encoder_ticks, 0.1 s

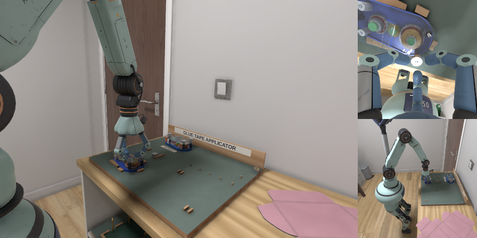R joints -18 23 127 -5 25 121, 353 119 71, -1 -1 -100, -14 -99 1, 29, tips 0 -23 133, 20 12 133, -19 12 132. Torso joints 303. Base. Camera 15 -418 357, 72 66 -23, 68 -73 4
1840,2311,3495,1989,2330,3427,29,0,-23,133,20,12,133,-19,12,132,303,0,0,2048

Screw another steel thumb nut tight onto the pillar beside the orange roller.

1852,2264,3478,1989,2393,3322,29,0,-23,133,19,11,133,-19,12,132,303,0,0,2048
